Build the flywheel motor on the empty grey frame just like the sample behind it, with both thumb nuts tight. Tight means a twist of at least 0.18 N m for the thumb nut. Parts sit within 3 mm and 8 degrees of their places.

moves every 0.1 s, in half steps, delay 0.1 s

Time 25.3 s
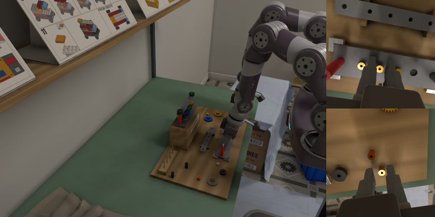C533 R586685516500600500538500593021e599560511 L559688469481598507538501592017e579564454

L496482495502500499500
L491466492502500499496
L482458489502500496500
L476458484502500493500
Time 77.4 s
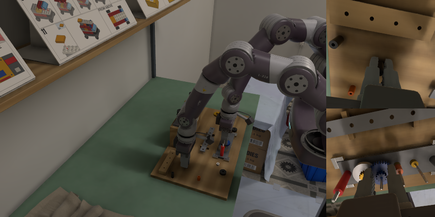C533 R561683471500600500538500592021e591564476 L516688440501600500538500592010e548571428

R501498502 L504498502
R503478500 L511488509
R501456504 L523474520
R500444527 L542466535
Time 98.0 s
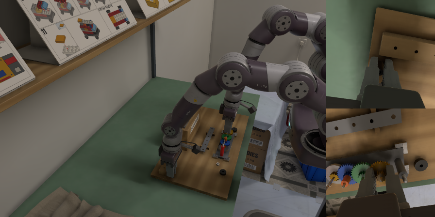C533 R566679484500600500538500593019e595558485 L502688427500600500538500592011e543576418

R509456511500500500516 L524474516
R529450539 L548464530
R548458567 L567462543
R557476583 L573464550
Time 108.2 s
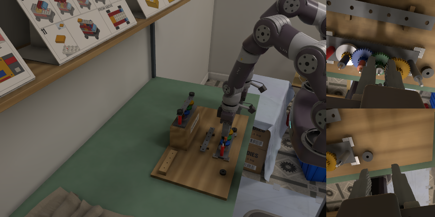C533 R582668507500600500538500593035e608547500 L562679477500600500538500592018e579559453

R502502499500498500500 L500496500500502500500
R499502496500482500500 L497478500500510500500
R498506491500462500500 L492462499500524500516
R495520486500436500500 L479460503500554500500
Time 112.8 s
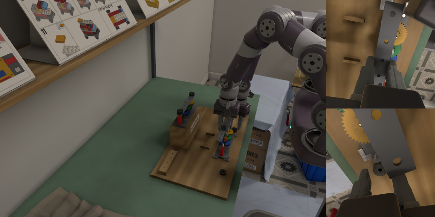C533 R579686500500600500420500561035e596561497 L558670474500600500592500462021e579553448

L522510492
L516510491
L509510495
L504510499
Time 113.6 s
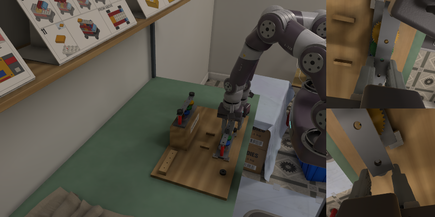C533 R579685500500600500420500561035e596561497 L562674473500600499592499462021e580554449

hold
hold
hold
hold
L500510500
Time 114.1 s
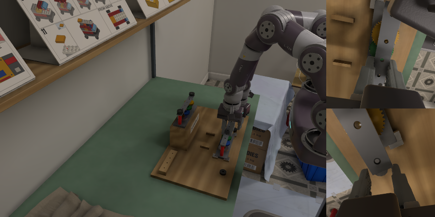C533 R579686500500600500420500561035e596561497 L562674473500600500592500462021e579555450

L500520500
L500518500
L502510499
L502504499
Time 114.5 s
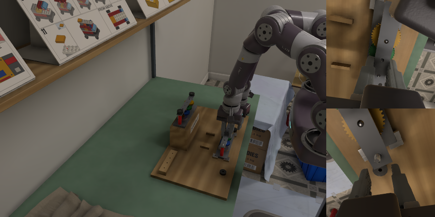C533 R579686500500600500420500561035e596561497 L562677473500600499592499462021e579557451

hold
hold
R502510499
R503520497
R503522497
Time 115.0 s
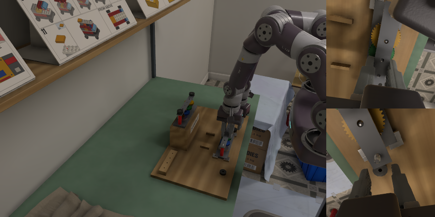C533 R579686500500600500420500561035e596562497 L562677473500600499592500462021e579557451

R502520499
R500514500
R502508499500500500465 L500502500500500500510
L500502500500500500508
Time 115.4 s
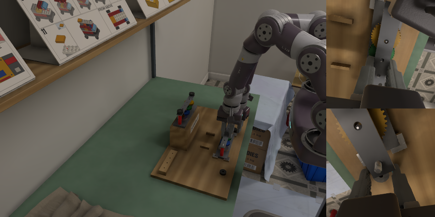C533 R579690500500600500420500561035e594565497 L562677473500600499592500462021e579557451

hold
L502502499
R501498502 L502498499
R503480500500498500500 L503478495500496500500
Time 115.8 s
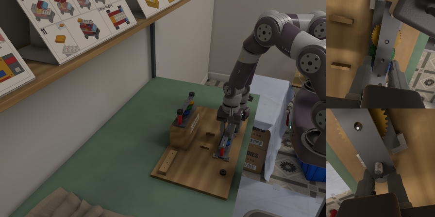C533 R579690500501600500420500561023e594565497 L562678473500600499592500462029e578557451

R504456499500490500500 L504458483500486500506
R506432498500462500500 L508452451500456500500
R509422495500434500500 L507460420500424500500
R509432492500414500500 L500486402500406500500
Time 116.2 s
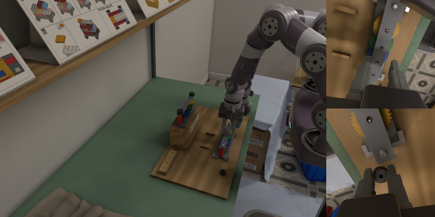C533 R579682500500600500414500551023e598558497 L562670468500600500597500476029e580550445

R505452490502404499500 L491514399500398500500
R498468489502400499500 L483536401499394498500
R492476485500400500500 L472548405499396498500
R487484482500400500500 L465556414497402500500
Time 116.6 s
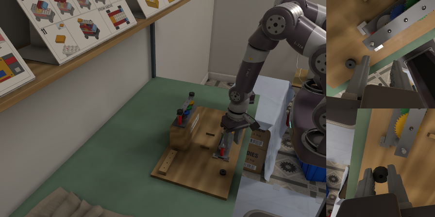C533 R580670498500600500401500486023e605548494 L561671448500600501589499546035e576547435

R482488479500400500500 L461560425498412501500
R475494477500404500500 L468554445498436501500
R473496476499414498500 L477542467498460501500
R477500480500432500500 L490526485498482501500
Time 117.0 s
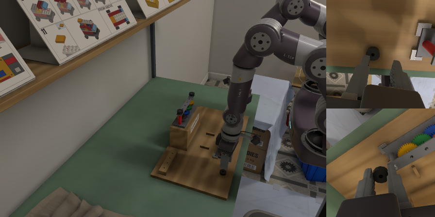C533 R576667494500600501436501424023e605547491 L554682433501600500546500589035e563557428

R483502486498452501500
R491502492498474501500 Le498500501
Le496498501
L500502500500500500500
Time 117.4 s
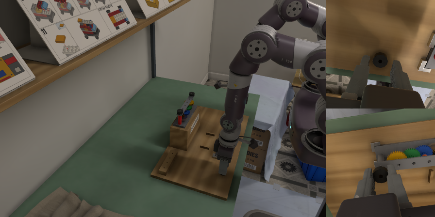C533 R572667491500600500468500405023e603548489 L552685431500600499538500592035e562560427

hold
hold
R497508503
R494516505
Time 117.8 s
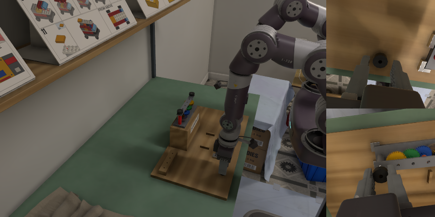C533 R572667491500600500469500405023e604548489 L552685431500600499538500592035e562560427

R493520504
R494518502
R497514503
R501512502
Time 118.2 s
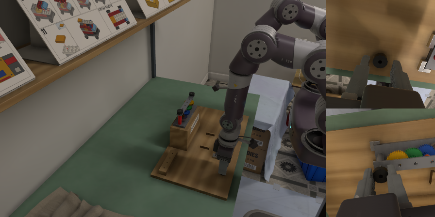C533 R571670492500600500468500405023e601550490 L552685431500600499539500592035e562560427

R501514502
R500514500
hold
hold
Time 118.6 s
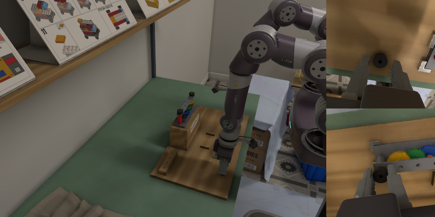C533 R570672492500600500468500405023e599552490 L552685431500600499538500592035e562560427

hold
L500510500
L500518500
R502504499 L502520499
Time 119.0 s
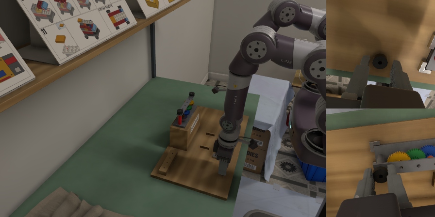C533 R570673492500600500468500405023e599552490 L552687431501600499538500592035e561560427

R502506499 L503518500
R502508499 L503514500
R503508500 L500508500501500502465
L500504500
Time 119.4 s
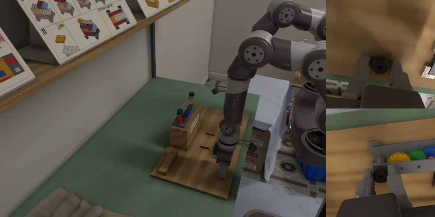C533 R570674492500600500468500405023e599553490 L552690431500600500539500592035e561564428

hold
hold
L500498500
L501482502500498500500
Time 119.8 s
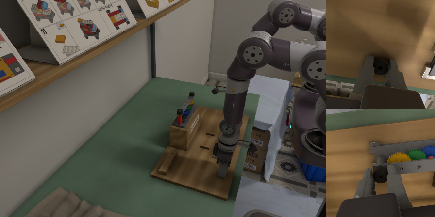C533 R570674492500600500468500405023e599553490 L552690431500600500538500592023e560564428

L501462504500494500500
L504440517500478500500
L505426536500460500500
L505430554500436497500
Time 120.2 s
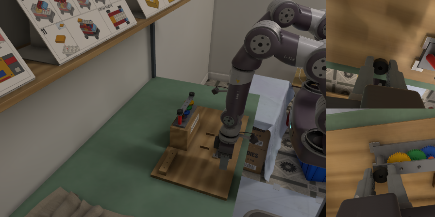C533 R570674492500600500468500405023e599553490 L552680434499600500528500596023e564557427

L507442568500420497500
L505458573502416499500
L505470567502420499500
L505482551502438499500
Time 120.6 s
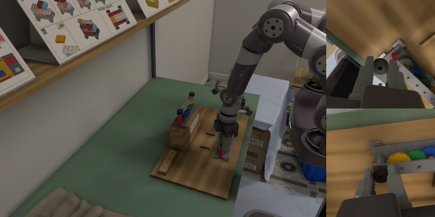C533 R570674492500600500468500405023e599553490 L553668447500600499473501596023e573547431

L503490537500458500500
L501496520500476500500
hold
L501502502
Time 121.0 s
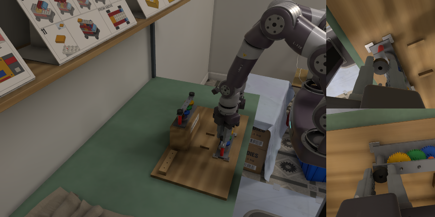C533 R570674492500600500468500405023e599553490 L553666453500600499447501585023e576546435

hold
hold
L505510503
L507516505
L507520505
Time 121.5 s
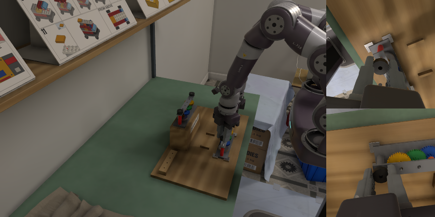C533 R570674492500600500468500405023e599553490 L554667454500600499447501585023e576547435

L508518503
L504514502
L503512500
L502514499
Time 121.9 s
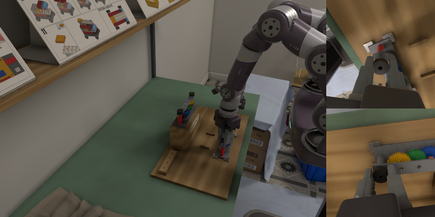C533 R570674492500600500468500405023e599553490 L555670455500600499448501585023e575549437

L500514500
hold
hold
L503502500
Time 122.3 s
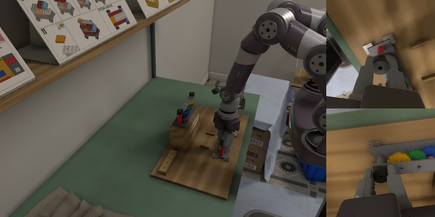C533 R570674492500600500468500405023e599553490 L555672455500600499447501585023e574551438

hold
hold
L500504500
L500506500
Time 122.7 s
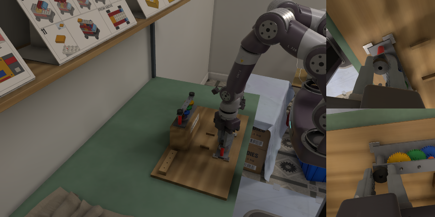C533 R570674492500600500468500405023e599553490 L555672455500600499448501585023e574551438

L500508500
R503504500500508500500 L503506500502508499500
R503504500500546500500 L503504500500548500500
R503504500500588500500 L503502500500588500500
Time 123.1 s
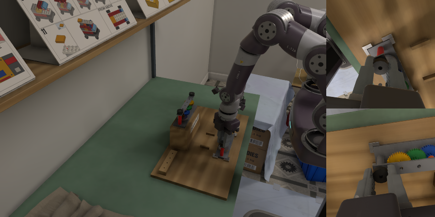C533 R570674492500600500463500407023e599553490 L555673455501600500453501588023e573552438

R503504500500610500500 L503502500500610500500
R503504500500616500500 L502502499500614500500
R503504500500616500500 L502502499500614500500
R503504500500614500500 L500502500500614500500
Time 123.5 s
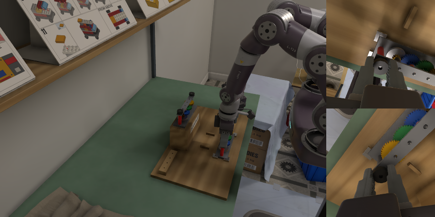C533 R570674492500600500408500461023e599553490 L555673455500600500529500596023e573551438

R501504502500614500500 L500502500500614500500
R501504502500616500500 L502502499500614500500
R501504502500616500500 L502502499500614500500
R501504502500614500500 L502504499498614501500
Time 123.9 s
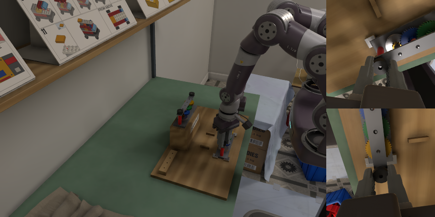C533 R571674492500600500409500542023e599553490 L555673455500600500591500542023e573552438

R501504502500614500500 L502504499498614501500
R501504502500616500500 L500504500500614500500
R501504502500616500500 L500504500500614500500
R501504502500616500500 L500504500500614500500
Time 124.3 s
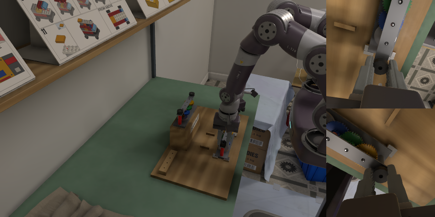C533 R571674492500600500471500596023e599553490 L555673455501600500592499461023e573552438

R501504502500614500500 L500504500498614501500
R501504502500614500500 L500504500498614501500
R501504502500616500500 L500504500500614500500
R501504502500616500500 L501504502500614500500
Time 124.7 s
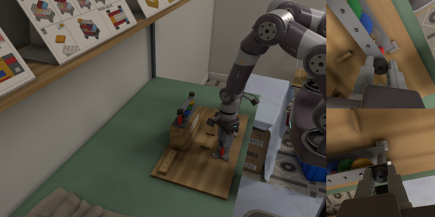C533 R571674492500600500551500586023e599553490 L555673455500600500532499405023e573552438

R501502502500614500500 L501502502500614500500
R501502502500606500500 L501502502500606500500
R501502502500568500500 L501502502500568500500
R503502503500526500500 L501502502500526500500
